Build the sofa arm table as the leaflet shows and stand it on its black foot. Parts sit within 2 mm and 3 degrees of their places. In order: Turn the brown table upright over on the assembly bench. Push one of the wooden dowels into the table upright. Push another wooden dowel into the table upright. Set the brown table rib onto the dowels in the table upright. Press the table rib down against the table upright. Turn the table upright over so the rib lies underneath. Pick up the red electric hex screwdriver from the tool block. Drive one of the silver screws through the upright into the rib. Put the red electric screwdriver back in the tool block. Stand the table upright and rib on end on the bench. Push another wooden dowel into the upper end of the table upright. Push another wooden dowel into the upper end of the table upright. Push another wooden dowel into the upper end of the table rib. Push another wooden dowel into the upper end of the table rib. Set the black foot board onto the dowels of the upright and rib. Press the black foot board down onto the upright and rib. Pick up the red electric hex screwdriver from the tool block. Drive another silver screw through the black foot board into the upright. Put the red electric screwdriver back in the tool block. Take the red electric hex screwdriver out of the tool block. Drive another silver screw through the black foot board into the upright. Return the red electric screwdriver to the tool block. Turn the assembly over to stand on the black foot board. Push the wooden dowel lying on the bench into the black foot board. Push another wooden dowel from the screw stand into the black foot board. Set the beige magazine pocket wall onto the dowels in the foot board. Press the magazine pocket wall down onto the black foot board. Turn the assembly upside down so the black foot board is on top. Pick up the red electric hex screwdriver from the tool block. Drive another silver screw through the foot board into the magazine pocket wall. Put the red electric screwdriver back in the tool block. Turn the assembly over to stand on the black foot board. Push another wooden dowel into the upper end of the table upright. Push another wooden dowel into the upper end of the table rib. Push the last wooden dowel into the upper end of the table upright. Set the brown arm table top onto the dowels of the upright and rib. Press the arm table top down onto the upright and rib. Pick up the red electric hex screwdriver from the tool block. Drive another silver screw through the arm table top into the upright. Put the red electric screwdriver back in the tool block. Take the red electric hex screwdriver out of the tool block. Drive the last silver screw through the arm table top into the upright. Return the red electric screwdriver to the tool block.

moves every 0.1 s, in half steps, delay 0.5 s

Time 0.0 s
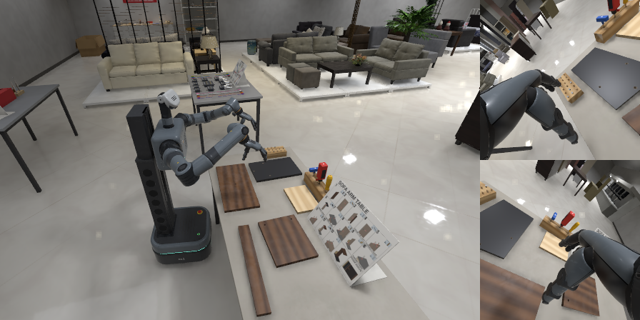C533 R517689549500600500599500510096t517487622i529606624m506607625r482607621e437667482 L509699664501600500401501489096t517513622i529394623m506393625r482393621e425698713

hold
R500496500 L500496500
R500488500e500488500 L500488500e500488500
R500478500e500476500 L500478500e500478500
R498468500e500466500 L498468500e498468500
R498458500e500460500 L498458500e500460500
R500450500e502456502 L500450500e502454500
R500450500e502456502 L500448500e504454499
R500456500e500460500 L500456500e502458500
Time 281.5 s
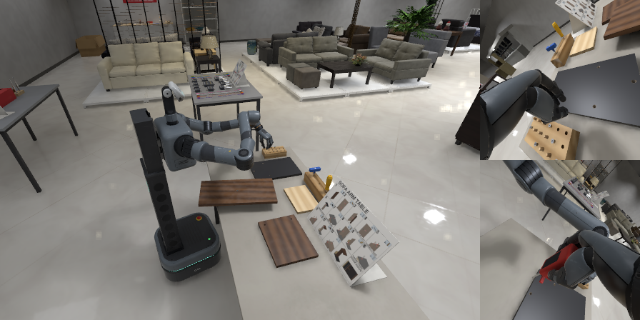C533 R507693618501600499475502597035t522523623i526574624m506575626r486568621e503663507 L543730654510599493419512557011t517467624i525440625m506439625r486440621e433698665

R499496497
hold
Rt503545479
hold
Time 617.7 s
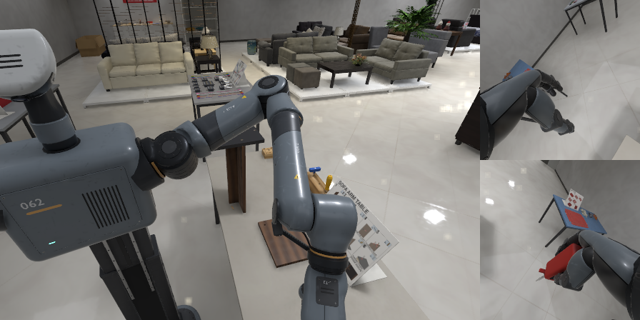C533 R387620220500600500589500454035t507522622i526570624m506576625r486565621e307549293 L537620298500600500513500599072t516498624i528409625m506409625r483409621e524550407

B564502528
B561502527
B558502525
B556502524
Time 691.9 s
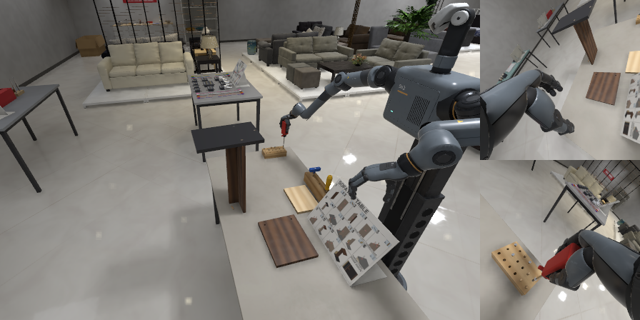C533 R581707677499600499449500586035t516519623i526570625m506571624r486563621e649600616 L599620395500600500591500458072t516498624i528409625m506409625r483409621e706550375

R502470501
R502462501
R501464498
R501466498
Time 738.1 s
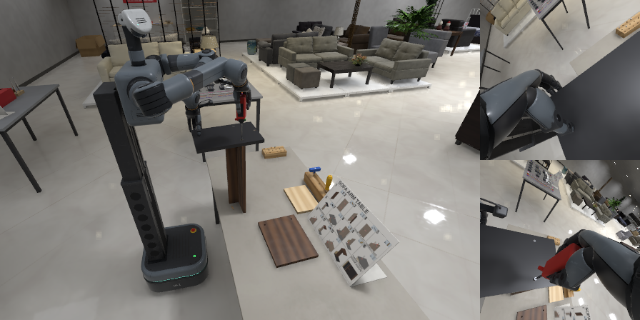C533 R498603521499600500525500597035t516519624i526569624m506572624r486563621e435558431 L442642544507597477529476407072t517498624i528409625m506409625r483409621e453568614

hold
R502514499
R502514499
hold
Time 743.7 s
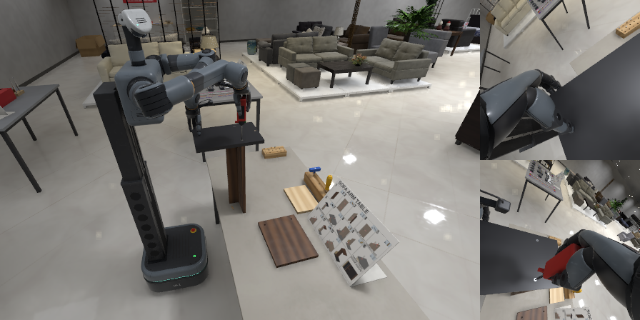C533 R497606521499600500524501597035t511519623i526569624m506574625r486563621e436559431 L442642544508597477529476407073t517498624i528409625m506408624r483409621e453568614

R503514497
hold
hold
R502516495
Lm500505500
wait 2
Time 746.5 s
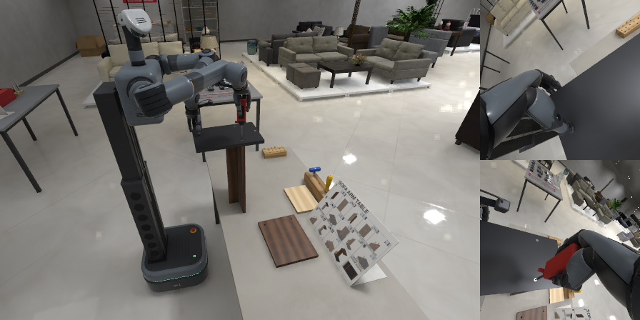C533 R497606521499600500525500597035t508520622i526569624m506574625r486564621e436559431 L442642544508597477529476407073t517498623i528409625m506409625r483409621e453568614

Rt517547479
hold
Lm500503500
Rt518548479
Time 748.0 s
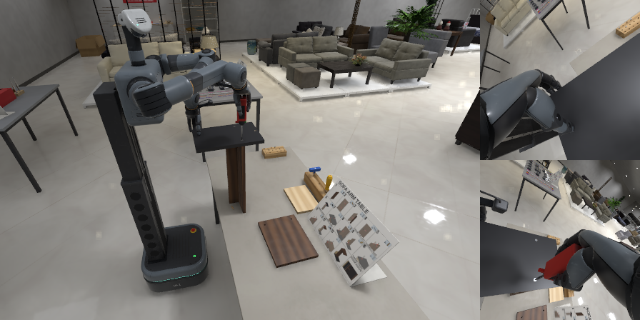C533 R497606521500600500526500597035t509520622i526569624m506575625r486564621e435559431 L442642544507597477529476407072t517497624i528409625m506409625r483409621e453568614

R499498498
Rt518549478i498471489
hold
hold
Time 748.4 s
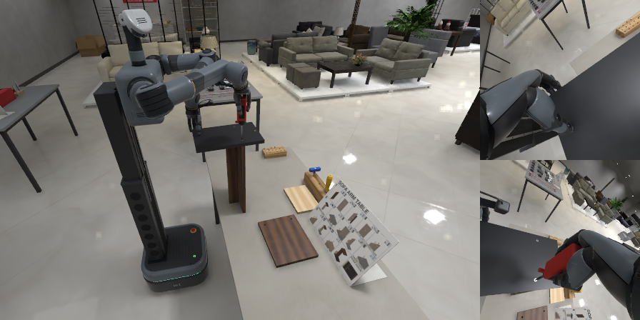C533 R497606522499600499524501597035t510520623i526569624m506574625r486564621e436559431 L442642544507597477529476407072t517497624i528409625m506409625r483409621e453568614

R502498499502506499500
Lt500500501
R499496498
R499494498500506500500
R502492499
R502490499
R499488498t519549478
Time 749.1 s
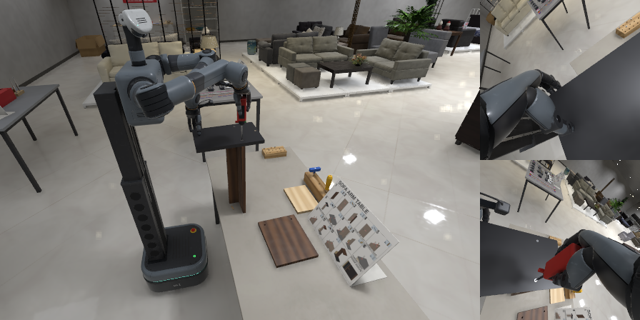C533 R497605522499600500524501597035t510520623i526569625m506574625r486564621e436559431 L442642544507597477529476407073t517498623i528409625m506408625r483409621e453568614

R499484498
R499474498 L498502501t501501500
R500462500t511548479i498472489m500479493 L497502503
R498452501 L494500507
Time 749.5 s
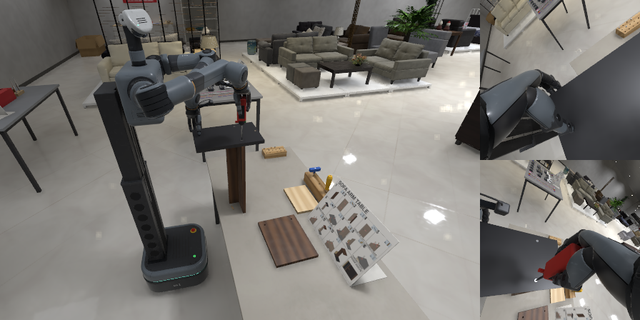C533 R497605522498600499524501597035t510520623i526569625m506574626r486564621e436559431 L442642544507597477529476407073t516498624i528409625m506408625r483409621e453568614

R494454502 L493498509
R492470501 L493490509t500499500i500499500m500498500
R496476501 L498482507m500497500
R500486500501498502500 L501472504
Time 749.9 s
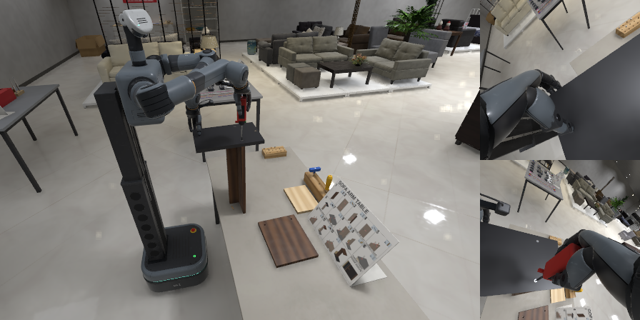C533 R498604521498600499524501597035t512520623i526569625m506574626r486563621e436559431 L443643545507597477529476407073t516498624i528409625m506408625r483409621e453568615

L502464499
L499460498
L497462499
L498476501
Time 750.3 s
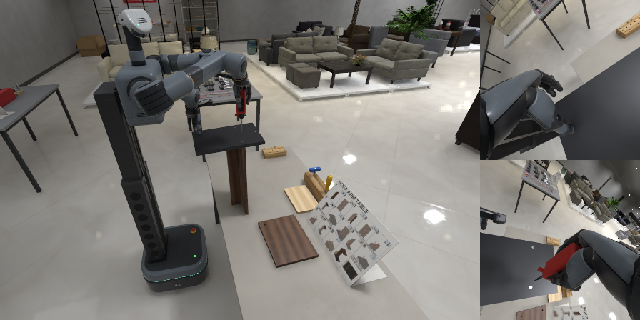C533 R497596521499600500526501596035t512520623i526569625m506573626r486563621e436558431 L441642546507597477529476407072t517499624i528410625m506411625r483409621e453567616

R498496501
hold
R501498502499498498500
hold
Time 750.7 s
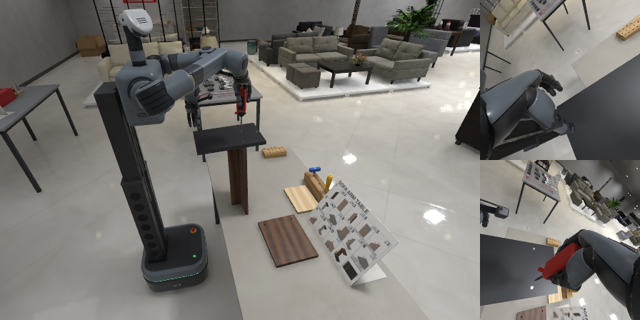C533 R498595521498600500526500597035t512520623i526569625m506573626r486563621e436557431 L442634546507597477529476407073t517498624i528409625m506409625r483409621e452564617

R500498500500500500500
hold
hold
hold
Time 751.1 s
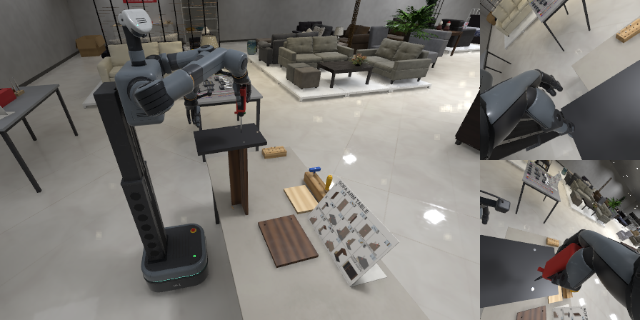C533 R497594521498600500526500597035t512520623i526569625m506573626r486563621e436557431 L442631546507597477529476407073t517498624i528409625m506409625r483409621e452562618

L498500501
hold
hold
hold
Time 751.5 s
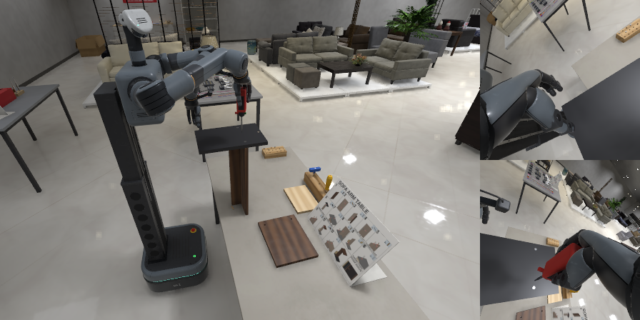C533 R498594521498600500525501597035t512520623i526569625m506573626r486563621e436558432 L442631546507597477529476407073t517498624i528409625m506409625r483409621e452562618

R504472473500510500500 L511488517494478502500e490488534
R512446444500522500500 L522478534488456503500e478486564
R516436436499526498500 L528472543488448503500e472496577
R516438436499526498500 L526474544488448503500e468498573
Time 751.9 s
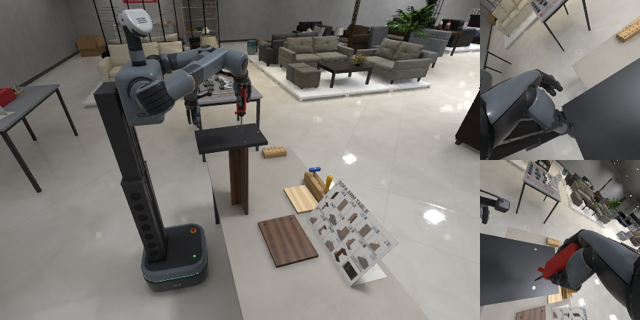C533 R498594521498600500525501597035t512520623i526569625m506573626r486563621e436558432 L442631546507597477529476407073t517498624i528409625m506409625r483409621e452562618

R518438435500526500500 L527474541488450503500
R518440437500526500500 L526474539488450503500
R518440435499526498500 L528474538488450503500
R517440433499526498500 L528476538488450503500
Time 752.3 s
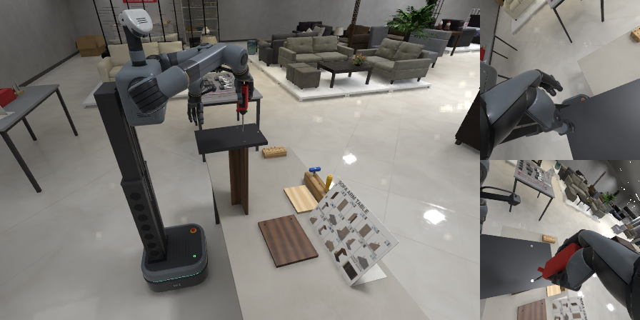C533 R500588513498600500535500594035t512520623i526569625m506573626r486563621e432555430 L445628551511596474548471417073t517498624i528409625m506409625r483409621e450561625

R516440436500526500500 L526474539488450503500
R515444440500524500500 L527474541486450503500e451490549
R508464465498516501500 L527474541488450503500e451490545
L529474540489450504500e451490541
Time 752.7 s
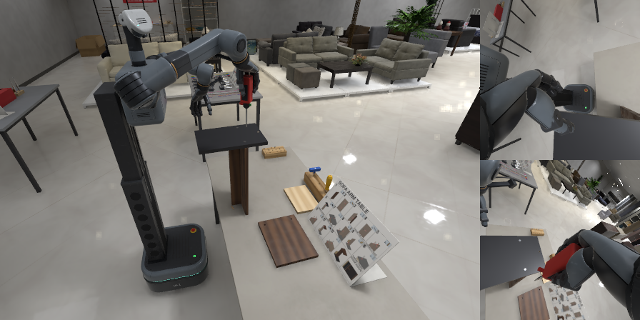C533 R505573497500600500555500583035t512520623i526569625m506573626r486563621e422550429 L453622561522593471579466449073t517498624i528409625m506409625r483409621e440560644

R501498502 L529474540489450504500
L531472540489450504500
L531472540491450506500
L529474540492450507500
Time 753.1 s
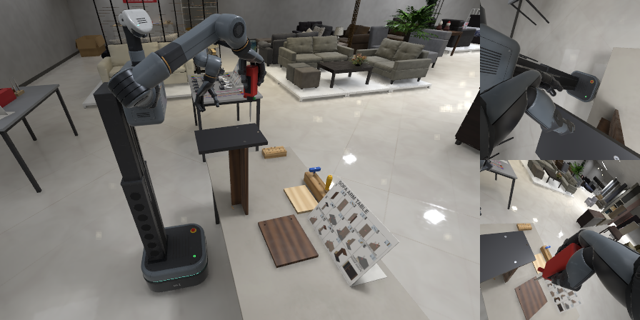C533 R508563486500600501568500573035t512520623i526569625m506573626r486563621e421549428 L458617569530591471591464481073t517498624i528409625m506409625r483409621e432559652

L531472541492448507500
L531470541493448509500e466486513
R498498501 L531470541493450509500e469484510
L529470542495450509500
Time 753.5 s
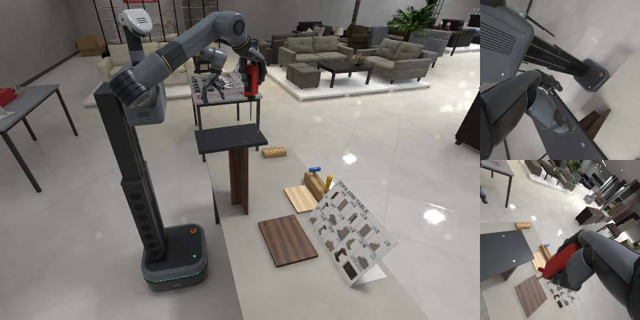C533 R509562486499600500569500572035t512520623i526569625m506573626r486563621e421549429 L465610578537590476592467520073t517498624i528409625m506409625r483409621e421557660

L528470543495450510500
L524470544494450511500
L517470543493450509500
L512470542493450509500
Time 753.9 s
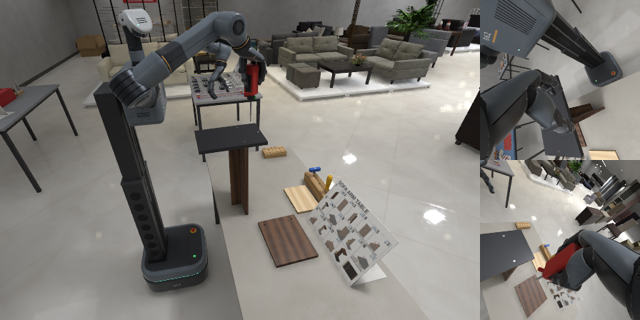C533 R508562486499600500569500573035t512520623i526569625m506573626r486563621e421549429 L473603588538592487576477560073t517498624i528409625m506409625r483409621e411555665

L508470542494450511500
L504470543495450510500
L500470545495450510500
L498470544493450509500e454482503
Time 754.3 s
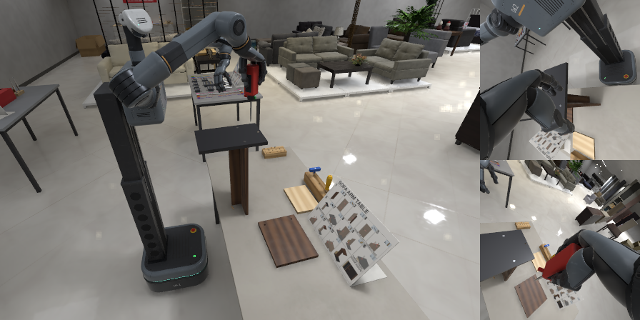C533 R509562486499600500569500573035t512520623i526569625m506573626r486563621e421549429 L478597598534594497549486586073t517498624i528409625m506409625r483409621e404553667

L497470546493450509500e456486502
L496468549495450509500e456492502
L494466552495450509500
L493464554493450509500
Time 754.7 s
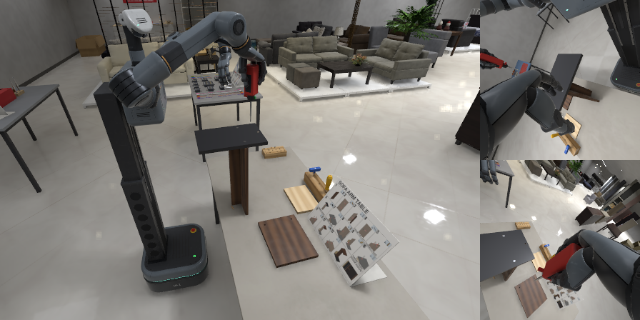C533 R508562486499600500569500573035t512520623i526569625m506573626r486563621e421549429 L479590608526597504514493599073t517498624i528409625m506409625r483409621e396551669

L494464556493450509500
L495462560494450507500
L494460562494448507500
L493458565494448507500
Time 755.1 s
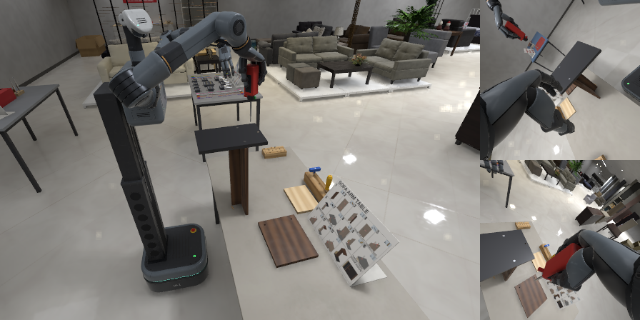C533 R508562486499600500569500573035t512520623i526569625m506573626r486563621e421549429 L478583619517598507476498597073t517498624i528409625m506409625r483409621e386549669

L491456566494450507500
L491456566494450507500
L494456567494448507500
L494460562493452505500
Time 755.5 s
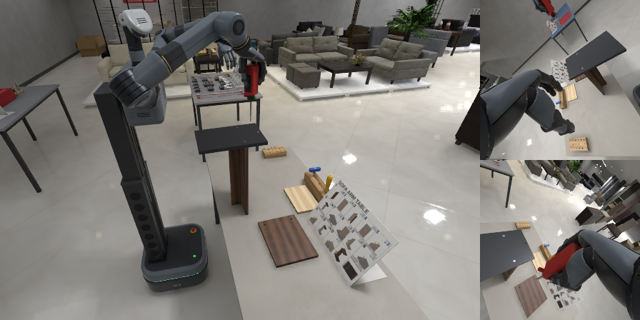C533 R508562486499600500569500573035t512520623i526569625m506573626r486563621e421549429 L477576630509599506444500583073t517498624i528409625m506409625r483409621e379549669

L496476538497470503500
hold
L500500500
hold
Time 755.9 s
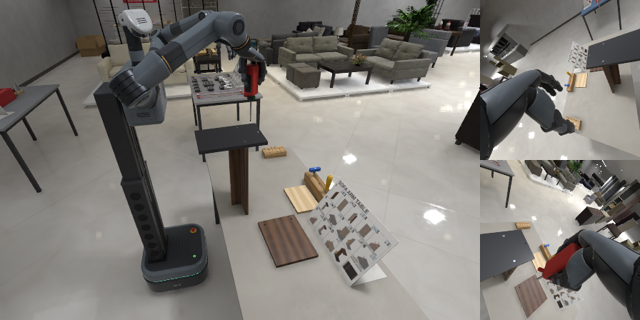C533 R508562486499600500569500573035t512520623i526569625m506573626r486563621e421549429 L475567644502600502417501555073t517498624i528409625m506409625r483409621e373548669

hold
B500500497
B501500491
B503500484
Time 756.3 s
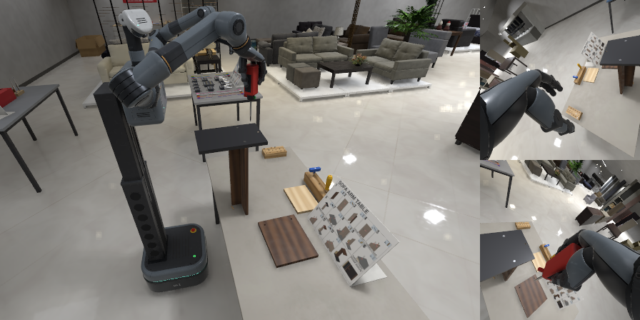C533 R508562486499600500569500573035t512520623i526569625m506573626r486563621e421549429 L474562651500600500408500539073t517498624i528409625m506409625r483409621e371548668

B504500477
L503500497 B504500472
R500500496 B505500466
R498498496 B506500461
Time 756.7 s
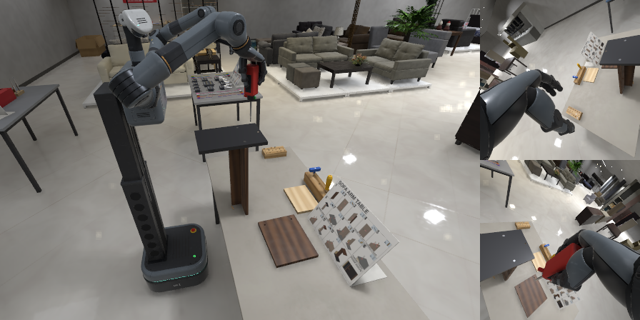C533 R508562485499600500569500572035t512520623i526569625m506573626r486563621e421549428 L475562651500600500408500540073t517498624i528409625m506409625r483409621e371548668

B507500455
L499500498 B507500451
R497498499 B508500446
B509499441
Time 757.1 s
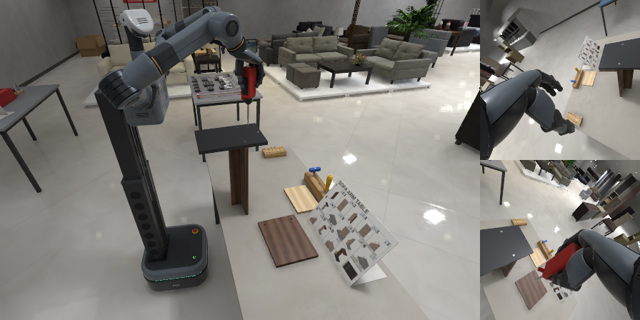C533 R505562476499600500574501567035t512520623i526569625m506573626r486563621e415549426 L484562643500600500411500546073t517498624i528409625m506409625r483409621e381548668

B510499436
B510499433
B511499430
B511499425
